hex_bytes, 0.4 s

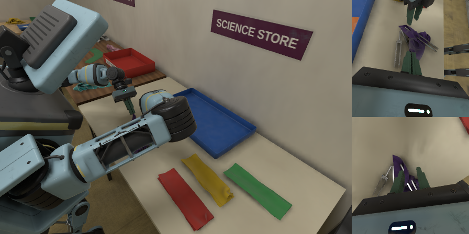R -95 660 655, 0 100 1, -2 1 -100, 31. L -207 595 798, 42 70 -58, -81 1 -58, 2. Base. Camera 714, 1 62 79, 100 -2 0

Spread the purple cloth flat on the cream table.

6617C57FE7FC80A717B71800800800800800800FFF800800800
